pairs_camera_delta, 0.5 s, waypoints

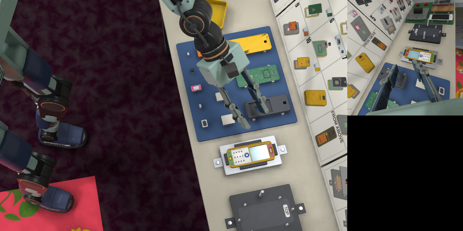R 187 -6 1383, 49 74 46, -74 63 -22, 47. Camera 2194, -4 -35 -94

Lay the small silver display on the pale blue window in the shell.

position x=-50 y=-72 z=+31 rotation rx=-0.7 ry=-11.7 rz=-30.2
